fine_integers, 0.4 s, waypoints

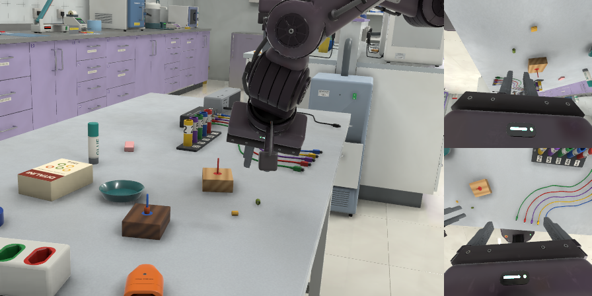R 549 -49 223, 0 0 -100, 0 -100 0, 110. L 548 180 78, 10 -67 -74, 99 1 13, 22. Camera 532 974 313, 9 -96 -26, -99 -11 5
54920,-4895,22262,31380,-5,-30,11000,54822,17968,7811,17842,17220,-5568,2249

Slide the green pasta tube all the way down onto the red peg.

54930,-4934,22268,31393,4,-46,11000,54390,17560,1460,16993,18060,-7042,2249
